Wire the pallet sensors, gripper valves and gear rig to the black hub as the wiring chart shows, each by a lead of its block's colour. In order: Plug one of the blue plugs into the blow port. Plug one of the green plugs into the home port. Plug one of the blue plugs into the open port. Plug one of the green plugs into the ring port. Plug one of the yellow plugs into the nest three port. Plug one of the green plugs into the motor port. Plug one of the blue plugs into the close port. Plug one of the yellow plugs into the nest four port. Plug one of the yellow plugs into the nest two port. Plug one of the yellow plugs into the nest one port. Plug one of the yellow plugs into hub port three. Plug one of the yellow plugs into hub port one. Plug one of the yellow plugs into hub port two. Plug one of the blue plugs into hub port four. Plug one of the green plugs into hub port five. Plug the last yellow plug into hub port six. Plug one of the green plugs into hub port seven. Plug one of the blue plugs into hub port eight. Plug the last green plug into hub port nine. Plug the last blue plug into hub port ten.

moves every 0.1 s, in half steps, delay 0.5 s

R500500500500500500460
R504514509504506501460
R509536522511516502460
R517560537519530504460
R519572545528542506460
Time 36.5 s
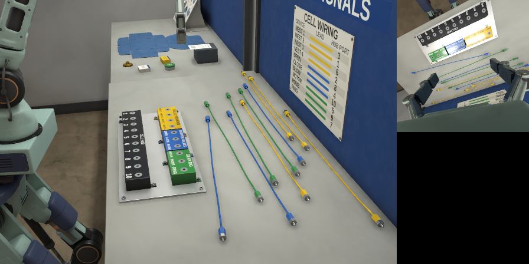C527 R483581569501600500495500600138e397519548

R520578549533550509460
R519576547536554512460
R519572545539556516463
R518568541538554520500
R517566539539552526500
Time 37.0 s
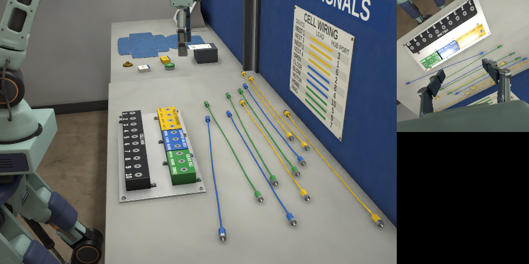C527 R486592576499599514515487598092e400521548

R515566540537550528500
R515566538536550533500
R515568540537548536500
R517572539538544538500
R517578539536542541500
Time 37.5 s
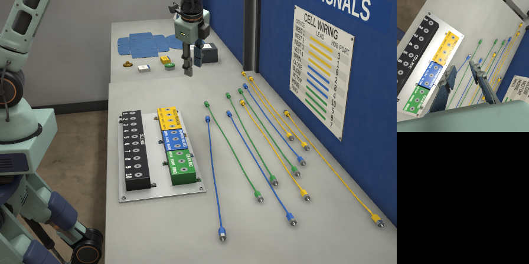C527 R491611588497588547563465569040e409525547

R515582540534538541500
R515586540532532542500
R516580533526522533500
R513568528517514519500
R506542517508506506500
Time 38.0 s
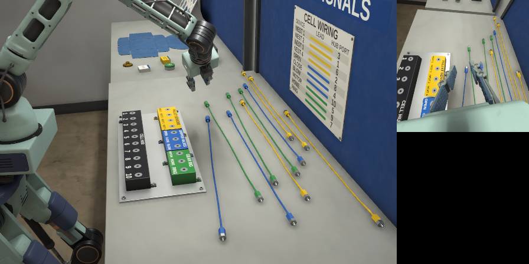C527 R495633600496564577596481521040e424536543

R502520508
hold
hold
hold
hold
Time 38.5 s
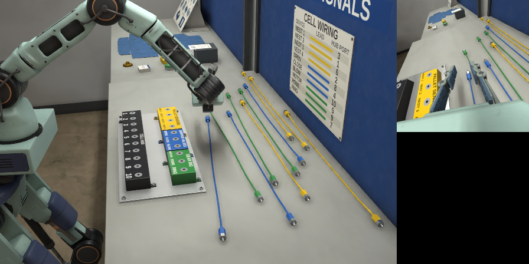C527 R498650607495550587600500505040e439554541

hold
R505522503500502500487
R509542504e517530510
R507552504
R503550503
R502540500
R501528498
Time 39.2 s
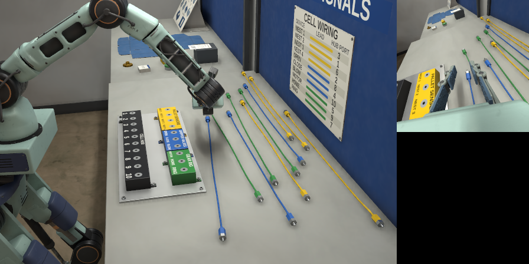C527 R499650607496550587600499505040e440555541

R500514500
R500506500
hold
hold
R500506500499500502473
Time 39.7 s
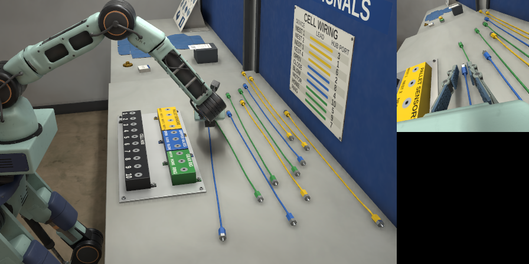C527 R500663608496550587600500504027e444563542

hold
hold
hold
hold
hold
hold
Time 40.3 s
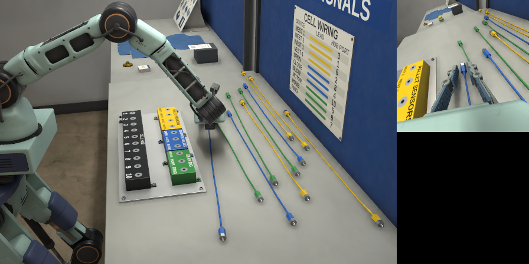C527 R500663608497549587600500504026e444564542

hold
R498484500
R498460500
R498430500497498497500
R498414500492498492500
R500400498476496477500
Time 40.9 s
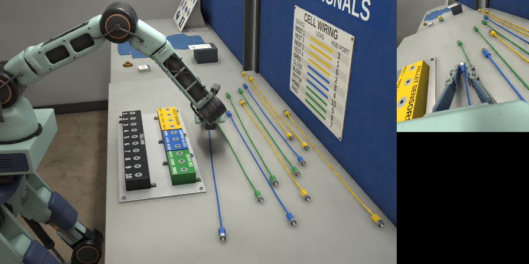C527 R500663608497549587600500504015e444564542

R499390494463492464500
R492394485453490458500
R486410468449486457500
R478436448445484459500
R470460431444482462500
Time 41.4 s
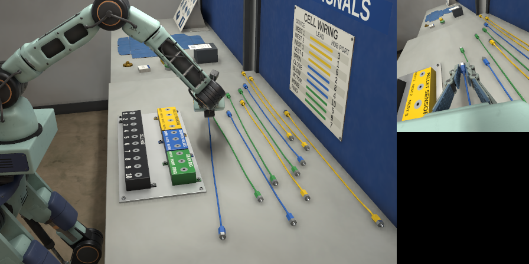C527 R500648608498554584600495505015e434547544

R463482422440480465500
R463496420439478469500
R463500420439476475500
R462500416435476478500
R459500411434478482500
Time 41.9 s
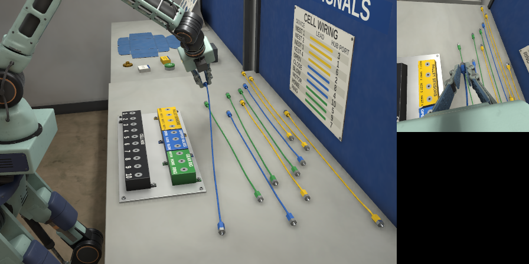C527 R495624597520584550588462529015e405523550

R458500407433478487500
R454500398434478491500
R451504396441482495500
R455526406458488497500
R467550428478494501500
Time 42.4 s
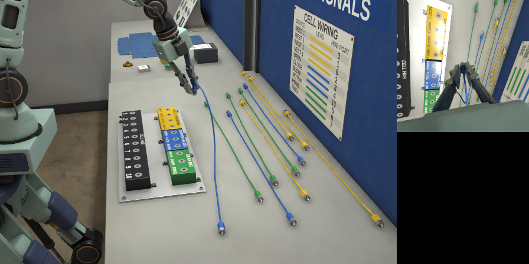C527 R485623577535593509570467563015e385516551

R481572461
R492582485
R498568499
R498546500
R498524499
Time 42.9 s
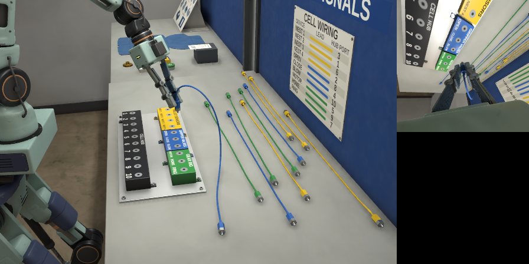C527 R473626552543586473557498582015e378514549

R500510500
hold
hold
hold
hold
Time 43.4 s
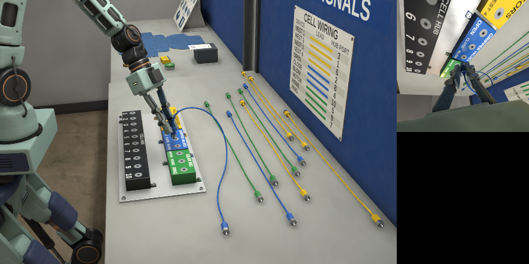C527 R472643549542586471557500582015e385518559

hold
hold
hold
hold
R506504501
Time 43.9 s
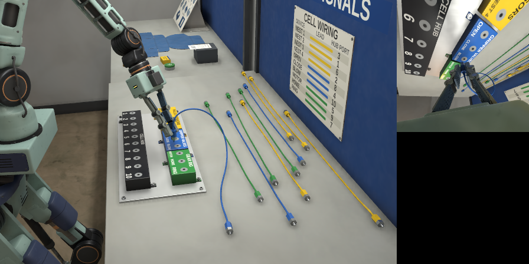C527 R472644549542586471557500582015e385518560

R511510504
R512512506500500498500
R507510503
R502508501
R502510500502500500500
R500514500
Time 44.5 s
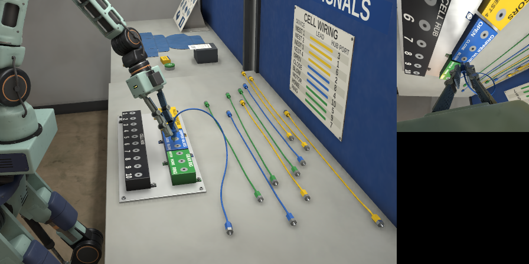C527 R473644549542586471557500582015e387518561

R500520500
R498522500
R498526500
R500524500
R500514500
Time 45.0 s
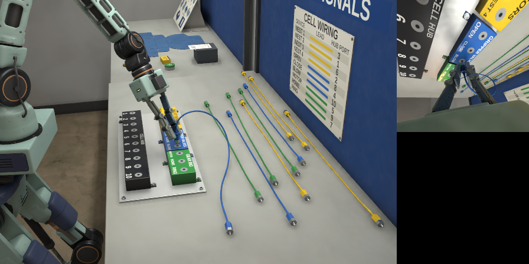C527 R474647549542586471557499582015e389520564

R498506500
R498498500
R498496500
R498494500
hold
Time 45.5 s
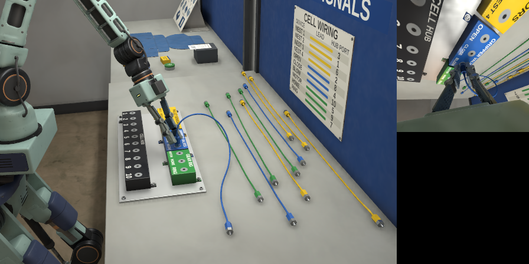C527 R474650550544585471557499582015e390522568

hold
R498494500500500500511
hold
hold
hold
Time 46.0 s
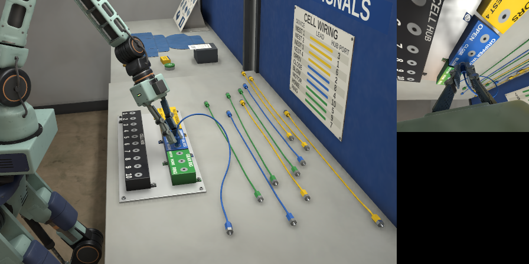C527 R474650550542586471557499582015e390521566

R497492503
R488474509
R477452516
R468434522
R466418522496498501500
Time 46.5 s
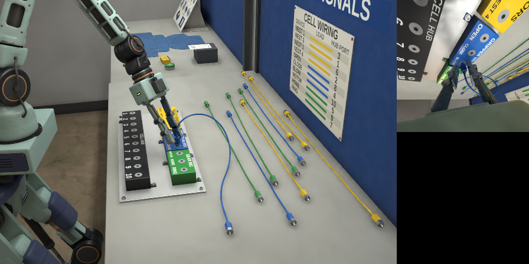C527 R474649550542586471557499582027e390521565

R469406517493496504500
R496418493484484510513
R540450454469468517500
R570480430460458524500
R574494429457456527500
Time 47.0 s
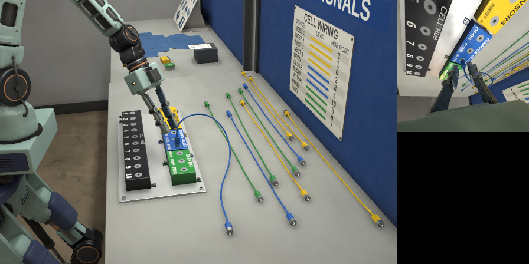C527 R469638553543586472557499582027e378514553

R567498435455454529500e555522553
R562500440456454531500e558526548
R561500443459454534500e560528537
R557500446461456536500e560528527
R555500446459456536500
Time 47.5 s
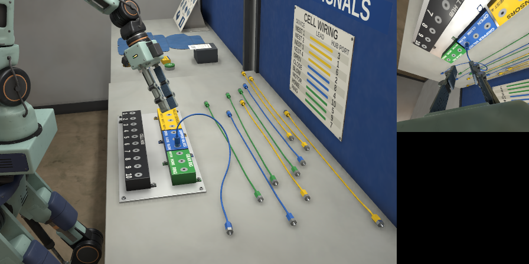C527 R475623545539584462532526591040e381515552

R554500450462458538500
R552500451462458540500
R552500449462460542500
R552502449463462544500
R556504448464462547500
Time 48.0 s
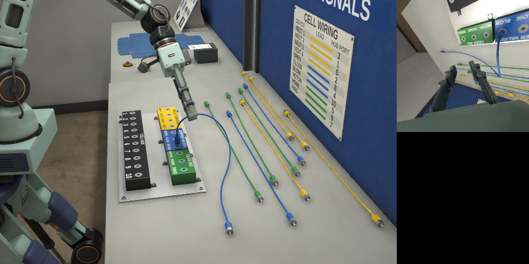C527 R492623529533577446481562577040e397522561

R556512448466462549500
R554524448466464549500
R550538451469468550500
R551552453469468552500
R547566456471470552500
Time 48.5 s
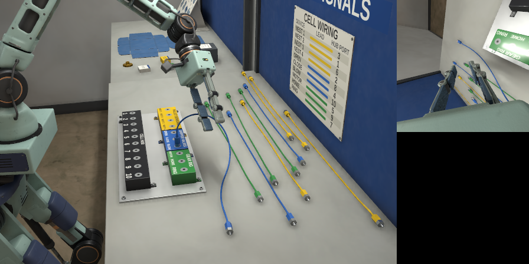C527 R506623515527568431433564537040e414532563

R542580459474474549500
R535582465479478540500
R523568476487486524500
R514544489494494510500
R507522496
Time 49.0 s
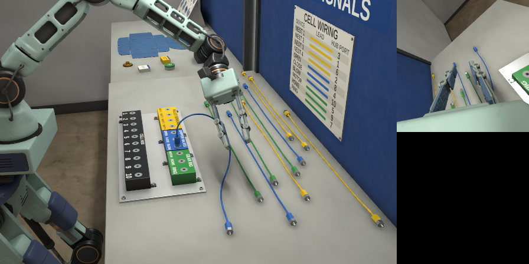C527 R521635501518556419403523494040e433551561

R504506499500498500500
R500500500
hold
hold
hold
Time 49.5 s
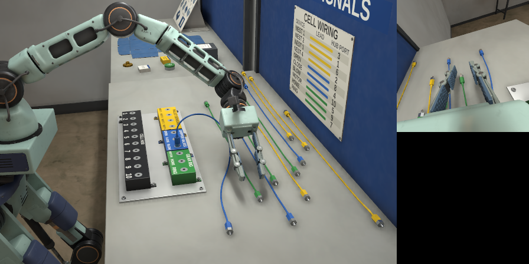C527 R527650495515550414402500483040e443568559

hold
R514518505502498500487
R525536509502496500500
R520552506500496500500
R509552502
R502542500
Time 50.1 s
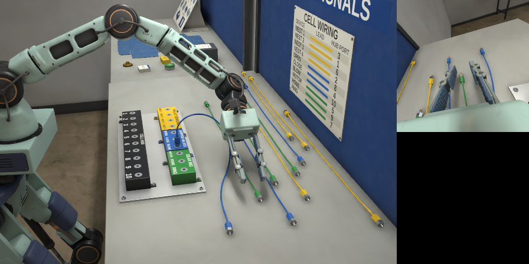C527 R527650495516550415402500482040e443568559

R500528500500498500500
R500516500
hold
hold
R500506500500500500474
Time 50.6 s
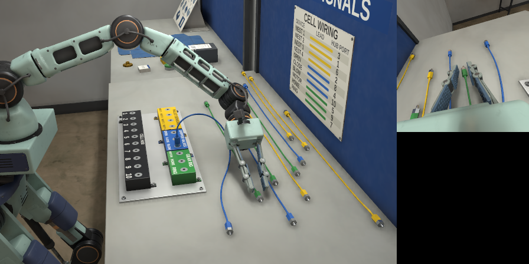C527 R531661496518550415402500480027e446578559

hold
hold
hold
R498506500502500501500
hold
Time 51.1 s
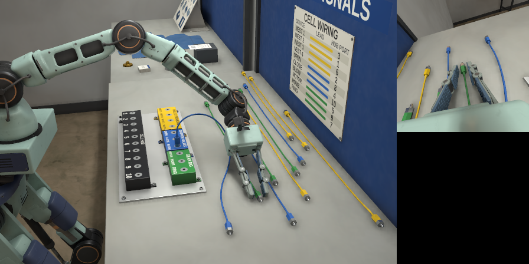C527 R531663496518550415402500479026e447579559

hold
hold
R498486500
R498462500
R500430500504500499500
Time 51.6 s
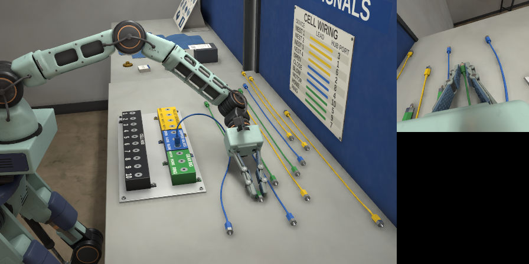C527 R532663496519549415402501479015e447579559

R500414500509502496500
R500398500525504486500
R497392503544506477500
R485396508556508475500
R470406513562512475500
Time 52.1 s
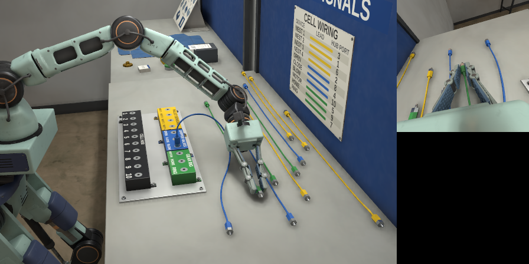C527 R531656496519551416402501479015e445572559

R450436524565514479500
R433460530565516481500
R422480535566518485500
R418494538568520490500
R418502538568522494500
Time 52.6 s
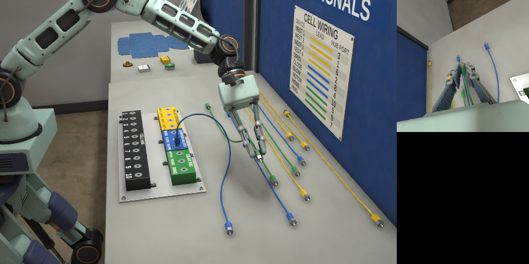C527 R528629498527575440404526490015e429541544

R416502536567522499500
R409502540568520503500
R403502543567520507500
R397502545564518510500
R393508543558516511500
